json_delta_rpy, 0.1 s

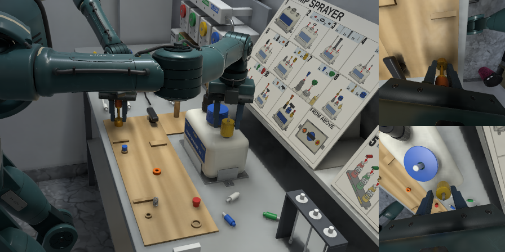R 571 -97 154, 0 -1 -100, 92 -38 0, 44. L 354 213 30, 1 2 -100, -94 35 0, 25. Base. Camera 119 -933 689, 33 80 -50, 94 -35 7

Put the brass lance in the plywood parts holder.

{"left": {"grip": 0.14}}
